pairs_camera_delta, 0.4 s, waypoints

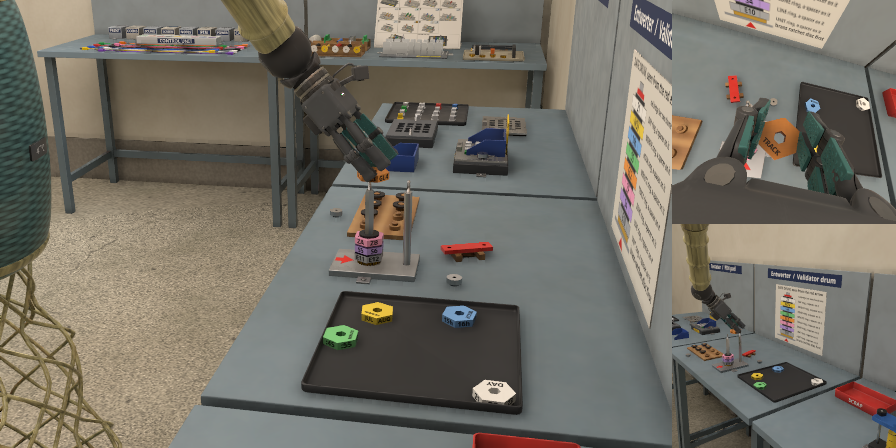R 67 -106 1303, 65 76 9, -28 34 -90, 47. Base. Camera 591, -1 -93 -36

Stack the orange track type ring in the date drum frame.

position x=-1 y=-15 z=+30 rotation rx=+0.1 ry=+14.0 rz=+5.4 grip=-10 | base forward=+0 left=+0 turn_left=+0.0
